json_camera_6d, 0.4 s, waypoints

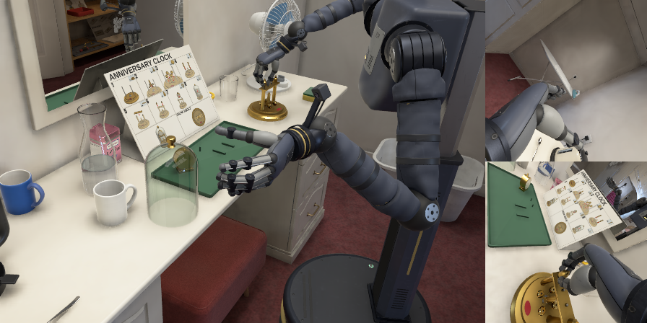R 84 -302 1744, -13 85 52, -95 6 -32, 8, tips 15 34 124, 24 57 125, 6 57 125, -10 43 56, -22 41 51. L -32 -20 767, -98 -9 -18, -10 -59 80, 96, tips 15 12 123, 21 -106 124, 4 -106 125, -13 -107 122, -28 -104 102. Camera 762, 5 -86 -51
{"right": {"position": [0.084, -0.302, 1.744], "rotation": [0.301, 0.531, -0.792, -0.945, 0.055, -0.322], "gripper": 0.008, "thumb": [0.015, 0.034, 0.124], "index": [0.024, 0.057, 0.125], "middle": [0.006, 0.057, 0.125], "ring": [-0.010, 0.043, 0.056], "little": [-0.022, 0.041, 0.051]}, "left": {"position": [-0.032, -0.020, 0.767], "rotation": [0.181, -0.799, -0.574, -0.095, -0.595, 0.798], "gripper": 0.096, "thumb": [0.015, 0.012, 0.123], "index": [0.021, -0.106, 0.124], "middle": [0.004, -0.106, 0.125], "ring": [-0.013, -0.107, 0.122], "little": [-0.028, -0.104, 0.102]}}

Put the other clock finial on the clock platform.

{"right": {"position": [0.083, -0.296, 1.748], "rotation": [0.301, 0.532, -0.791, -0.944, 0.050, -0.325], "gripper": 0.000, "thumb": [0.016, 0.044, 0.121], "index": [0.023, 0.054, 0.124], "middle": [0.006, 0.051, 0.123], "ring": [-0.010, 0.043, 0.056], "little": [-0.022, 0.041, 0.051]}, "left": {"position": [-0.032, -0.020, 0.767], "rotation": [0.181, -0.799, -0.574, -0.097, -0.595, 0.798], "gripper": 0.096, "thumb": [0.015, 0.012, 0.123], "index": [0.021, -0.106, 0.124], "middle": [0.004, -0.106, 0.125], "ring": [-0.013, -0.107, 0.122], "little": [-0.028, -0.104, 0.102]}}
